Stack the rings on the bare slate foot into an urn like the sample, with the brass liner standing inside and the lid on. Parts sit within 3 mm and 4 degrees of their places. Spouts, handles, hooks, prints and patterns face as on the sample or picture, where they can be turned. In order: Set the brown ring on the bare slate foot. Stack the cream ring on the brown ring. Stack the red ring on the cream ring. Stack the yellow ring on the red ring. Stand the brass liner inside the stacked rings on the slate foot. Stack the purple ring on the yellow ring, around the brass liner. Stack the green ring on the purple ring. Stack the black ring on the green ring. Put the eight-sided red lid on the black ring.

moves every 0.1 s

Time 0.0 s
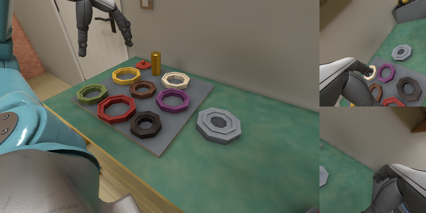C541 R578524286500600500580500560096t515488623i521606624m504606625e585496206 L469532336500600500420500440096t515512623i521394624m504394625e406540321

hold
B499504497
B496513490
B491526481
B487538473
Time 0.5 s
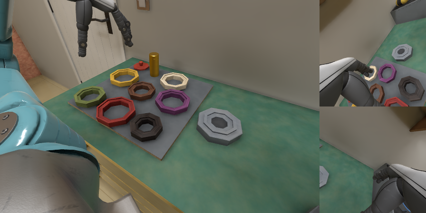C541 R578524286500600500580500560096t515488623i521606624m504606625e587497206 L469531336500600500420500440096t515512623i521394624m504394625e406540319

B485548466
B483555461
B482558458
B482558458
B483556460
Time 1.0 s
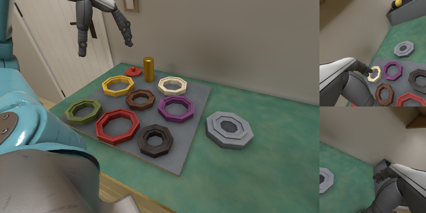C541 R578524286500600500580500560096t515488623i521606624m504606625e588497206 L469532336500600500420500440096t515512623i521394624m504394625e407540318

B485550463
B487541469
B490530478
B494518487
hold
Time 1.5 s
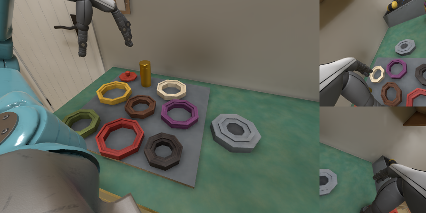C541 R578524286500600500580500560096t515488623i521606624m504606625e586496205 L469532336500600500420500440096t515512623i521394624m504394625e406540320

hold
hold
hold
hold
hold
hold
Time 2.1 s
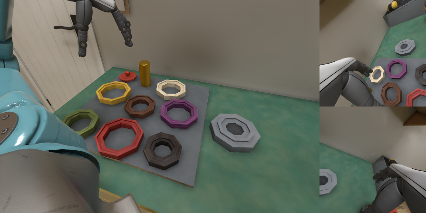C541 R578524286500600500580500560096t515488623i521606624m504606625e585496206 L469532336500600500420500440096t515512623i521394624m504394625e406540321

hold
R500498500
R500495500e502503503 L500501500e496497496
R499493499e502503505 Le493495493
R499491500e501500504 Le492493492
R499489500e499497503 Le491492491
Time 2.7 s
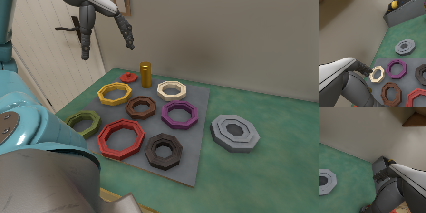C541 R579524286500600500580500560096t515488623i521606624m504606625e587500208 L470534337500600500420500440096t515512623i521394624m504394625e405541319

R500487500e498494502 Le490490489
R500485499e498492501 Le489489489
R500483500e497490501 Le488488488
R499481500e496489501 L500501500e488486487
R500481500e496488501 Le488485486
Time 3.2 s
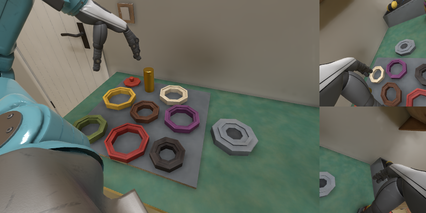C541 R582524289500600500580500560096t515488623i521606624m504606625e588504211 L474543340500600500420500440096t515512623i521394624m504394625e402544316

R500480500e495486501 Le488484487
R500479500e495485501 Le488483487
R500478500e495485501 Le489482487
R501477500e494484501 Le489481487
R500478500e494484501 Le491483489
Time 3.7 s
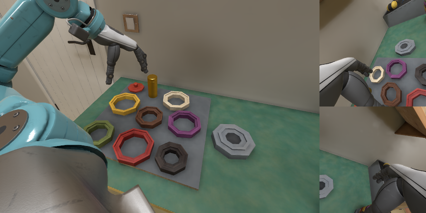C541 R586524292500600500580500560096t515488623i521606624m504606625e590507215 L478555343500600500420500440096t515512623i521394624m504394625e400546312

R500478501e494485501 Le492483490
R500478501e494484501 Le492483491
R500479500e495485501 Le493483492
R500480500e495485501 L500499500e493483493
R501482500e496486501 Le494484493
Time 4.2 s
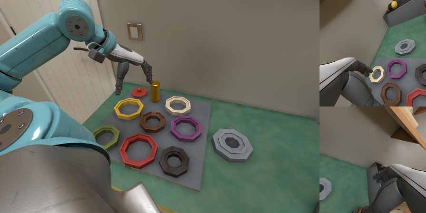C541 R590524294500600500580500560096t515488623i521606624m504606625e590510219 L482566346500600500420500440096t515512623i521394624m504394625e400549311

R501483500e496487501 Le495485494
R500484501e496488501 Le495487495
R500486501e496491502 Le496489496
R500488500e497493502 L500499500e497491497
R500490500e498495502 L500499499e498493497
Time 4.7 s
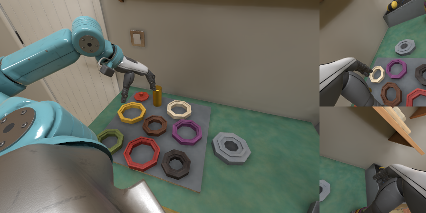C541 R592524296500600500580500560096t515488623i521606624m504606625e590513221 L484575347500600500420500440096t515512623i521394624m504394625e400550310

R501492500e498497503 Le498494498
R500495500e498499504
Re499502503 L500500500
R501498501
hold
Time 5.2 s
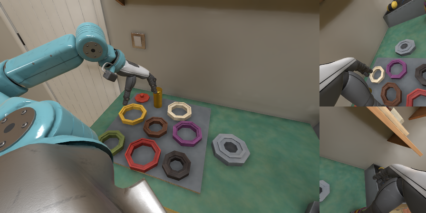C541 R593525297500600500580500560096t515488623i521606624m504606625e590516223 L484578348500600500420500440096t515512623i521394624m504394625e400551310

hold
hold
hold
Le503510502
Le507518505
Le506521504
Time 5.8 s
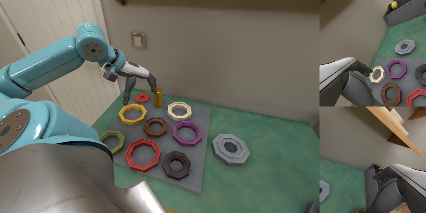C541 R593525297500600500580500560096t515488623i521606624m504606625e591516223 L485578348500600500420500440096t515512623i521394624m504394625e401555311

Le508521505
Le509521505
Le510521505
Le511520505
Le511520505
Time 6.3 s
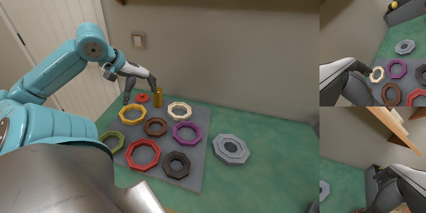C541 R593525297500600500580500560096t515488623i521606624m504606625e590516223 L485578348500600500420500440096t515512623i521394624m504394625e406566313

Le512520505
Le510515504
hold
hold
R500500499 L500501501m500501500
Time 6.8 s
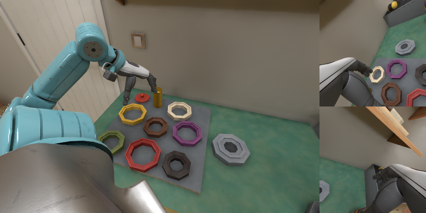C541 R593525297500600500580500560096t515488623i521606624m504606625e590516223 L484578348500600500420500440096t515512623i521394624m504394625e410572315

R505500495 L502506503t500494501i500506501m500506500
R512500489e510497486 L505513507t500489501i500511501m500512500
R521500480e516490474 L509524513t500489501i500512501m500512500
R529499473e519487464 L512533518t500487500i500512500m500512500
R533500469e520494463 L515540521t500488500i500511500m500512500
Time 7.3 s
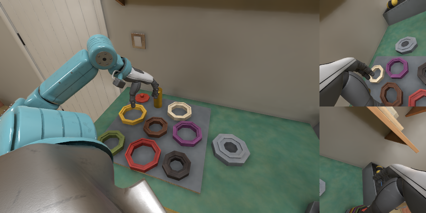C541 R601525289500600500580500560096t515488623i521606624m504606625e596513213 L488587353500600500420500440076t515499625i521409626m504408625e410573314

R532500470 L516543524t500488500i500511500m500512500
R524500477 L516545525t500488500i500511500m500512500
R516500485 L516546525t500489500i500510500m500510500
R508500493 L516546525t500495500i500503500m500502500
L517545525501499499500t500501500i500502500m500501500
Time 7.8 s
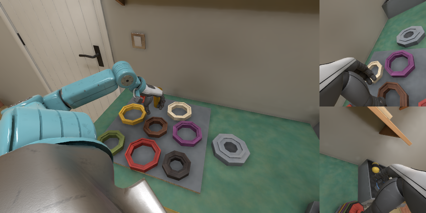C541 R612525279500600500580500560096t515488623i521606624m504606625e603514202 L496611365499600499420499440043t515482624i521424626m504424625e413572319

L517545525t500498500i500502500m500502500
L517545524t500493499i500507499m500504499
L515542523t500498500i500502500m500502500
L514538521t500495499i500503499m500502499
L511528516t500501500i500498500m500500501
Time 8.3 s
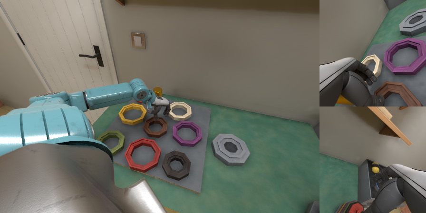C541 R612525279500600500580500560096t515488623i521606624m504606625e602514202 L504633377500600500420500440037t515479624i521428625m504426625e424575327

L508518510
L504509505500500500500
hold
hold
hold
L500504500
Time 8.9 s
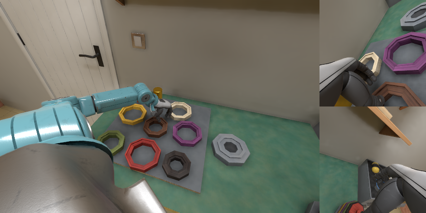C541 R612525279500600500580500560096t515488623i521606624m504606625e602514202 L506638380500600500420500440038t515479624i521427625m504426626e427578327

L500509499
L499514499
L499517500
L500515501501500499500
L501511500
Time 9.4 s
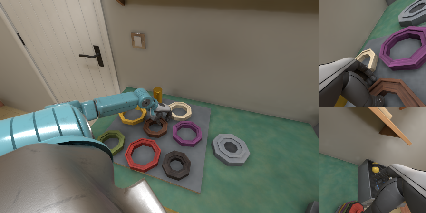C541 R612525279500600500580500560096t515488623i521606624m504606625e602514202 L506645380500600500420500440038t515479624i521427625m504426626e429582326

L500507499
hold
hold
hold
Lt500495500i500505500m500507499
Lt500490500i500510500m500512499
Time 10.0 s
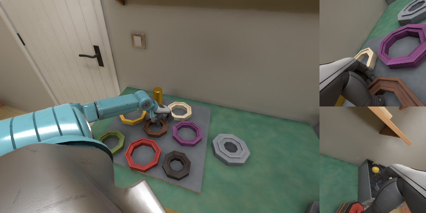C541 R612525279500600500580500560096t515488623i521606624m504606625e602514202 L506647380501600501420501440032t515477624i521429625m504430625e429583325

Lt500489500i500511500m500512499
Lt500498500i500501500m500501500
Lt501492497i500503498m500501498
Lt502482494i499509496m500504497
Lt502478492i499513495m500507497
Lt502480493
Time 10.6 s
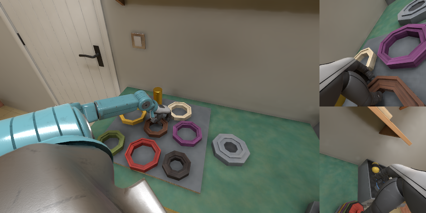C541 R612525279500600500580500560096t515488623i521606624m504606625e602514202 L506647380501600501420501440020t516470623i521435624m504435624e429583325

L500495500t502479493i500514496m500508498
L500487500
L506479498
L518472494
L532473490499499501500
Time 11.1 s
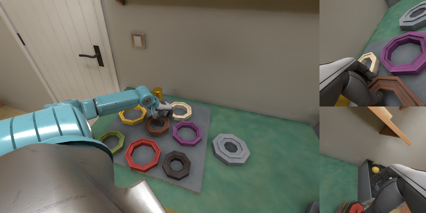C541 R612525279500600500580500560096t515488623i521606624m504606625e603514202 L510639379501600501420501440019t516470624i521436625m504436625e429580327

L544481486
L552489483499498501500
L554493482
L555494481500498500500
L554495481500498500500
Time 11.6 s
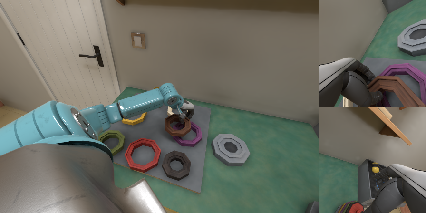C541 R612525279500600500580500560096t515488623i521606624m504606625e602514202 L535633370499600499422499437019t516470624i521436625m504436625e449590329

L554496482499498500500
L554496482499498500500
L555496481500498501500
L554496481500498501500
L554497482500498500500
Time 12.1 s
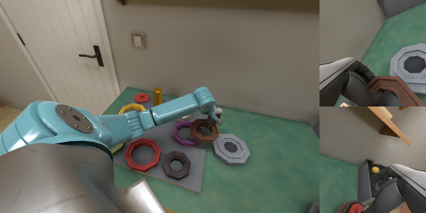C541 R612525279500600500580500560096t515488623i521606624m504606625e602514202 L564631360498600498425497434019t516470624i521436625m504436625e477594326

L554499482500498500500
L552503482
L549508483499499500500
L539512487
L525513491
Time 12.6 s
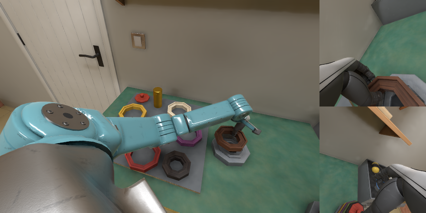C541 R612525279500600500580500560096t515488623i521606624m504606625e602514202 L590634351497600497426496432019t516470624i521436625m504436625e503590318

L512511496t501479493m501508497
hold
L501501500
hold
hold
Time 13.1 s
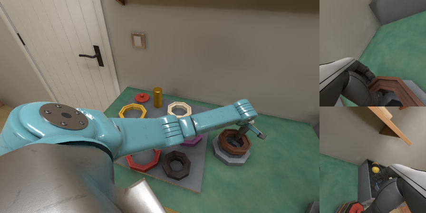C541 R612525279500600500580500560096t515488623i521606624m504606625e602514202 L593636350498600497426497432019t515470624i521436624m505436625e506589316

L499504499501500500500
L499508498502500500500
L499510498502500501500
L499510498
L499509499501500500500
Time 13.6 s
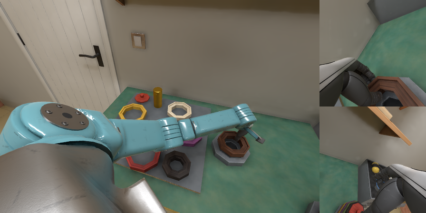C541 R612525279500600500580500560096t515488623i521606624m504606625e602514202 L593640350497600500426498432019t515470624i521436624m505436625e506590315

L499507500
L500506500
L500505500
L500504500
hold
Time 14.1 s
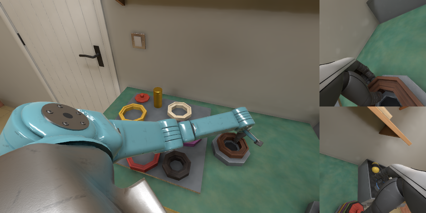C541 R612525279500600500580500560096t515488623i521606624m504606625e603514202 L593643350498600501426499432019t515470624i521437624m505436625e506591314

hold
L499503500t501483495i499509497m500506498
L499502500t500494498i500503499m500502499
Lt500501500i500499500m500499500
L499501500t500501500i500499500m500499500
Lt500501500i500498500m500498500
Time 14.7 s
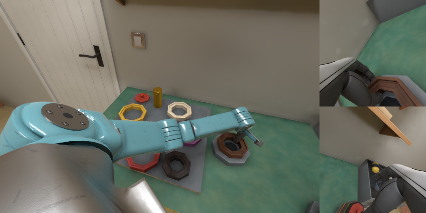C541 R612525279500600500580500560096t515488623i521606624m504606625e603514202 L593643349498600501426499432023t515473624i521435625m504434625e505591314

L500499501t500502500i500498500m500498500
L500493501t500506500i500494500m500494500
L499485501t500507500i500493500m500494500
L491478505t500505501i500495501
L480476511
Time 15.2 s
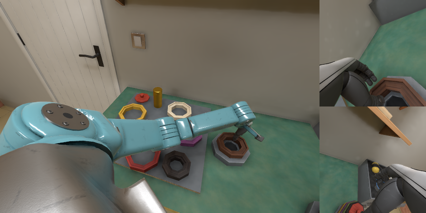C541 R612525279500600500580500560096t515488623i521606624m504606625e602514202 L590636351498600501426499432037t515479624i521427625m504428625e504591316

L468483520500501500500
L459491525
L455497527499501500500e458503520
L454500528499502500500
L454502528
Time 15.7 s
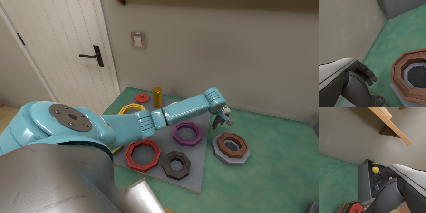C541 R612525279500600500580500560096t515488623i521606624m504606625e602514202 L568632364498600500425499434038t515480625i521427626m504428625e484593325

L454502527499501500500
L455502527500501500500
L455503528500502499500
L454503528
L454503528499501500500
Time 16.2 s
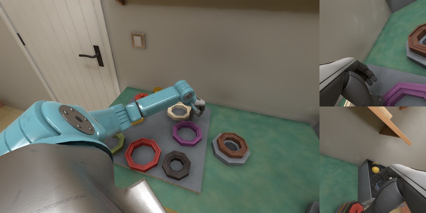C541 R612525279500600500580500560096t515488623i521606624m504606625e603514202 L544633379499600500423499436038t515480625i521427626m504428625e463591330

L455503527500501500500
L455504527500501500500
L457506526500501500500
L462508523
L473508517
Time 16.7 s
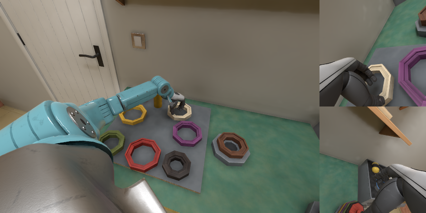C541 R612525279500600500580500560096t515488623i521606624m504606625e603514202 L523636392499600500422499438038t515480625i521427626m504428625e449585332

L483507511
L492504505
hold
hold
hold
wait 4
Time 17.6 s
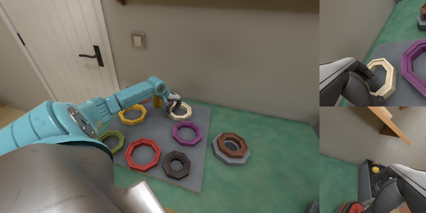C541 R612525279500600500580500560096t515488623i521606624m504606625e602514202 L520638394499600500422499437038t515480625i521427626m504428625e447584332

L501505500
L501510500500500499500
L501515500
L500517500
L500516500
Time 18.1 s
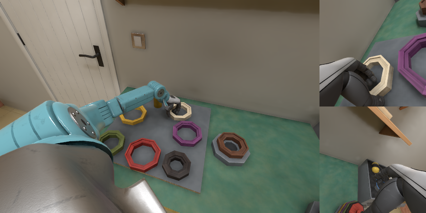C541 R612525279500600500580500560096t515488623i521606624m504606625e602514202 L520644394500600500422500437038t515480625i521427626m504428625e448586331

L500512500
L500507500
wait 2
L500500500
Lt501495500i500503500m500502501
Lt501489500i500509500m500507501
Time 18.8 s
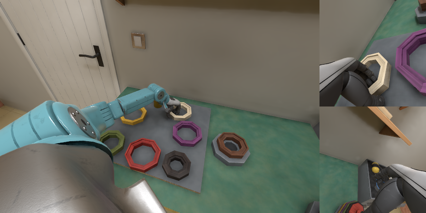C541 R612525279500600500580500560096t515488623i521606624m504606625e602514202 L520647394500600500422500438036t515479625i521428626m504428625e449588331

Lt500487500i500512500m500511500
Lt500494500i500506500m500506500
Lt500501500i500503500m500506500
Lt501493498i500505498m500502499
Lt502482494i499511496m500504497
Lt502473490i499515494m500506496
L500499500t502473490i499516494m500507497
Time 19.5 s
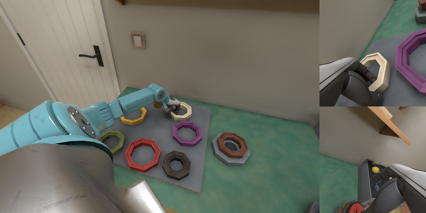C541 R612525279500600500580500560096t515488623i521606624m504606625e602514202 L520647394500600500422500437018t515469624i521437625m504436625e449588331

L500493500m500508497
L501485499i500517494
L506476494500501500500
L513471486500503500500
L523474476500508499500
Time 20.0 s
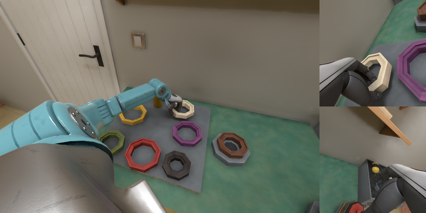C541 R612525279500600500580500560096t515488623i521606624m504606625e602514202 L523638391500600500421500439017t514469624i522437625m504436625e447585332

L531481468500513498500
L536488463500516498500
L536491463501518498500
L536493463501519498500
L536494462500518498500
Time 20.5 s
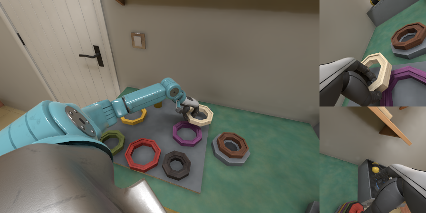C541 R612525279500600500580500560096t515488623i521606624m504606625e602514202 L540631373503600501407503464017t514469624i522437625m504436625e453587332

L536494462500518498500
L535494462500518498500t504475491i498517494
L536495462500518497500
L536496463500518498500
L534498465500514498500
